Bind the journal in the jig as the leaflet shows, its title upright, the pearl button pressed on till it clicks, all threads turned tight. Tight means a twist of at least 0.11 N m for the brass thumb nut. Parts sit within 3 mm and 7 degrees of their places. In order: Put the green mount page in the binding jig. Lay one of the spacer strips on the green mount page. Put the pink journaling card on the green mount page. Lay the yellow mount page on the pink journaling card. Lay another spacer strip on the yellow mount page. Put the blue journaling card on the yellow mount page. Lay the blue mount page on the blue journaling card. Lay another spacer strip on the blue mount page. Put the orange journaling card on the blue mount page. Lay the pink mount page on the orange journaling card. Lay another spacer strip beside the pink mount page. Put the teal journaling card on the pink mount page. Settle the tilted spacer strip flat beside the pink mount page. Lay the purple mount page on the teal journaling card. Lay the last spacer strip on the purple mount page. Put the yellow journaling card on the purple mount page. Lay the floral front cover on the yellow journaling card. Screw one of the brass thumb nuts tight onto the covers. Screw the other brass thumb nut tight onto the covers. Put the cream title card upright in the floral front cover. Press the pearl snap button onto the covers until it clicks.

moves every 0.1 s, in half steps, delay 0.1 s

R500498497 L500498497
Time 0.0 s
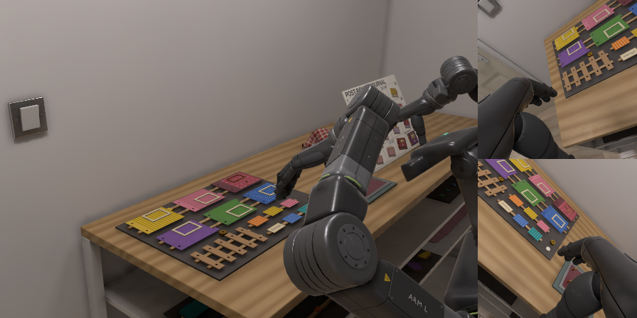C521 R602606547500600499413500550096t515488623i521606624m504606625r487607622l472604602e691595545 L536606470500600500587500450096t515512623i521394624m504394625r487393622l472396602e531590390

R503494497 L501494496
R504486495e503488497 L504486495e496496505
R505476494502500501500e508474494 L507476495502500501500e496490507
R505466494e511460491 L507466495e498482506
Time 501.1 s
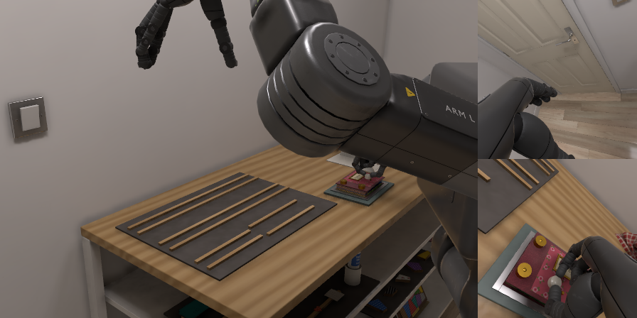C521 R597649603500600500420500559006t518532607i518560608m506545563r490542556l478541551e653613523 L482531424500600500600500492096t515512623i521394624m504394625r487393622l472396602e519528358

R508496515497500497500r499501499
R516500527494500498500
R522502535491500495500
R521502531491500495500
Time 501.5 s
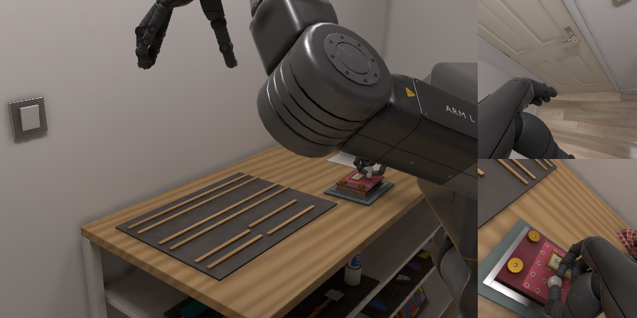C521 R601650609503600494420505559006t518532607i518560608m506545563r490543556l478542551e652610529 L482531424500600500600500492096t515512623i521394624m504394625r487393622l472396602e519528358

R514502520
R506502508498500499500
hold
hold
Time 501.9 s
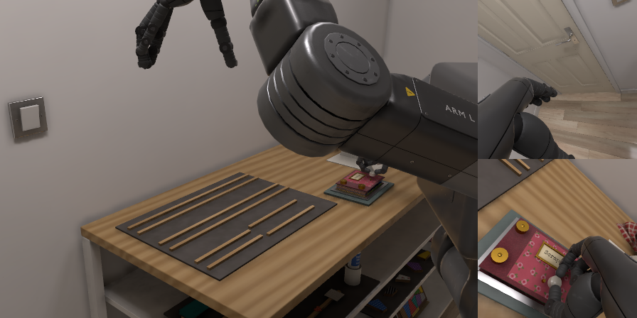C521 R602650611503600493420507559006t518532607i518560608m506545563r490543556l478542551e651609532 L482531424500600500600500492096t515512623i521394624m504394625r487393622l472396602e519528358

hold
R495500493
R491502489
R491506486
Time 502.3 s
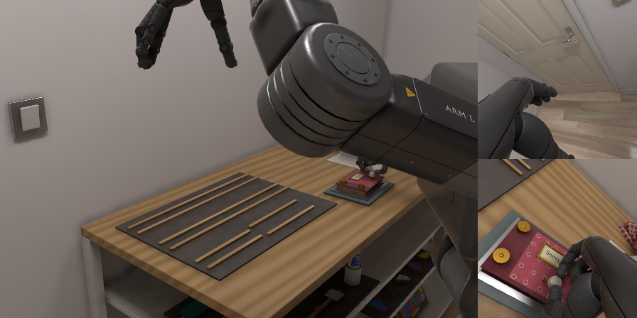C521 R602651610503600493420507559006t518532607i518560608m506545563r490543556l478542551e651609531 L482531424500600500600500492096t515512623i521394624m504394625r487393622l472396602e519528358

R491506489499500502500
R494504492
hold
R498498499
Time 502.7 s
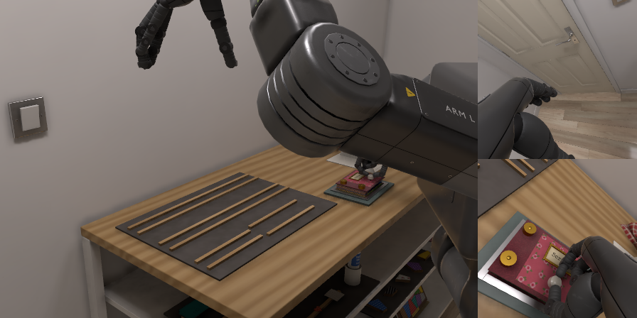C521 R601652609503600492420507559006t518532607i518560608m506545563r490543556l478542551e651610530 L482531424500600500600500492096t515512623i521394624m504394625r487393622l472396602e519528358

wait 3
R498498499503502500500
R498500499
R497504497
R497506497
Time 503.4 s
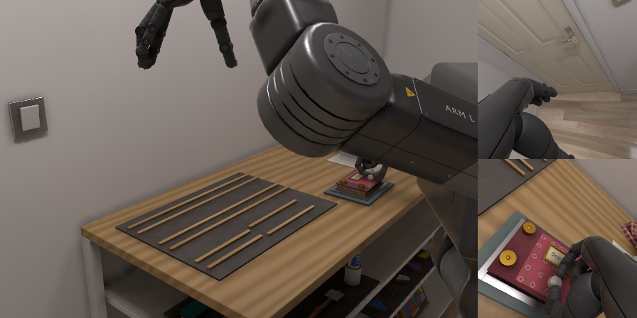C521 R601652609502600493420506560006t518532607i518560608m506545563r490543556l478542551e651611529 L482531424500600500600500492096t515512623i521394624m504394625r487393622l472396602e519528358

hold
hold
hold
Rt501508496i501492495m500500501r500500501
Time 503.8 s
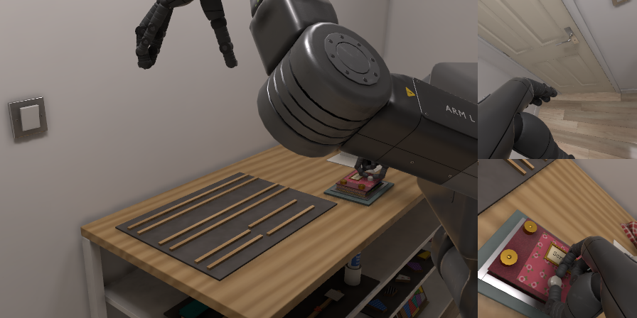C521 R601653609502600493420506560006t518532607i518560608m506545563r490543556l478542551e651611529 L482531424500600500600500492096t515512623i521394624m504394625r487393622l472396602e519528358

Rt501512494i502488493
R498498499t501513494
R498500499i503487493m500500499r500500499
R498502499t502514493
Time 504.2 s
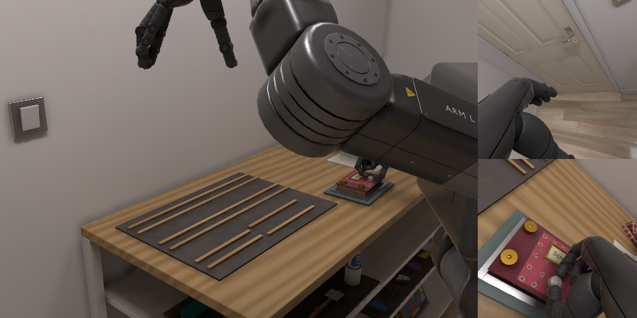C521 R601654609502600493420506560005t518532607i519560608m506545563r490543557l478542551e651611529 L482531424500600500600500492096t515512623i521394624m504394625r487393622l472396602e519528358

R498504499
R497506497
R498508496
R498510496
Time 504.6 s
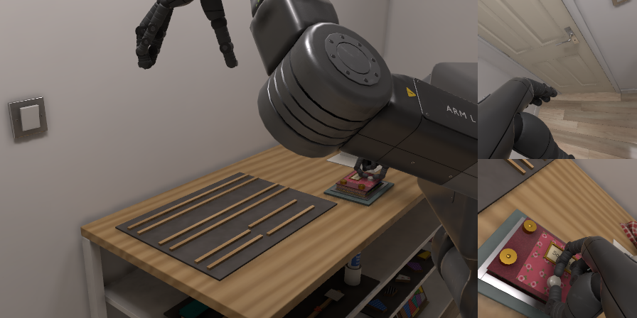C521 R601654609502600494420506560005t517532607i522560608m506545563r490543556l478541551e651611529 L482531424500600500600500492096t515512623i521394624m504394625r487393622l472396602e519528358

R497512497
hold
R498512496
hold
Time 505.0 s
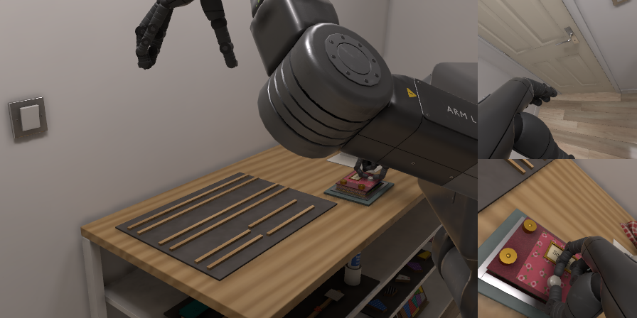C521 R601654609502600494420505560005t517532606i522560608m506545563r490543556l478541551e650611529 L482531423500600500600500492096t515512623i521394624m504394625r487393622l472396602e519528358

Rt503513494i499487492
hold
hold
R498512499
R498508499
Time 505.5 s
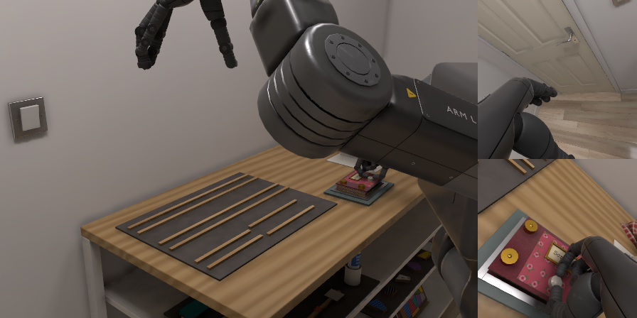C521 R601654609502600494420506560005t517532606i519560608m506545563r490543556l478541551e650611529 L482531423500600500600500492096t515512623i521394624m504394625r487393622l472396602e519528358

R498500499
R497496497t502507498i501493497
Rt499500500i500499500
Rt499499500i500501500
